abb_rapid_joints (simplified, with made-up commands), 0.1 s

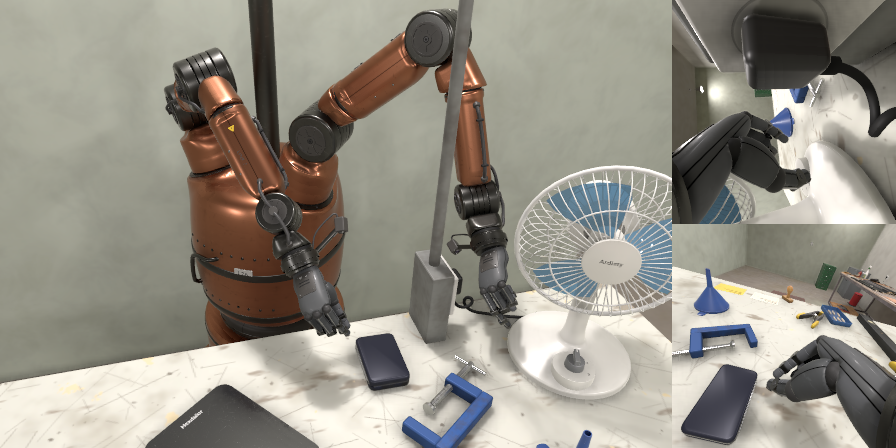R joints -52 73 1 74 -73 3 106, 387 415 104, -23 50 -83, 90 43 1, 0, tips 13 31 105, 13 48 106, 5 37 62, -8 34 56. L joints 95 20 15 122 -53 -38 -36, 197 644 82, 6 62 -78, -99 -5 -11, 28, tips 13 -11 105, 13 -68 105, 5 -37 62, -8 -34 56. Torso joints 79. Camera 1013 728 754, -75 -39 -54, -47 88 1
T_ROB_R: MoveAbsJ [-51.8,72.5,1.4,74.3,-73.0,3.5,105.7], v10, fine, tool0;
T_ROB_R: g_MoveTo 0.0;
T_ROB_R: Set_thumb [12.8,31.3,105.0];
T_ROB_R: Set_index [13.4,47.6,105.6];
T_ROB_R: Set_middle [5.1,36.7,62.5];
T_ROB_R: Set_ring [-8.1,33.8,55.8];
T_ROB_L: MoveAbsJ [95.0,20.4,15.2,121.8,-52.6,-37.9,-36.3], v10, fine, tool0;
T_ROB_L: g_MoveTo 28.2;
T_ROB_L: Set_thumb [12.9,-11.3,104.6];
T_ROB_L: Set_index [12.9,-67.6,105.0];
T_ROB_L: Set_middle [5.1,-36.5,62.2];
T_ROB_L: Set_ring [-8.0,-33.5,55.7];
Set_torso [79.5];

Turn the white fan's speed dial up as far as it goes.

T_ROB_R: MoveAbsJ [-52.1,72.6,0.9,74.3,-72.9,3.1,106.0], v20, fine, tool0;
T_ROB_R: g_MoveTo 0.1;
T_ROB_R: Set_thumb [12.4,31.0,104.9];
T_ROB_R: Set_index [13.1,47.4,105.6];
T_ROB_R: Set_middle [5.1,36.6,61.7];
T_ROB_R: Set_ring [-8.1,33.8,56.1];
T_ROB_L: MoveAbsJ [94.4,23.0,15.8,119.0,-52.2,-37.9,-46.1], v150, fine, tool0;
T_ROB_L: g_MoveTo 28.3;
T_ROB_L: Set_thumb [13.0,-11.0,104.6];
T_ROB_L: Set_index [13.0,-67.8,105.4];
T_ROB_L: Set_middle [5.1,-36.5,62.3];
T_ROB_L: Set_ring [-8.1,-33.5,55.8];
Set_torso [80.8];
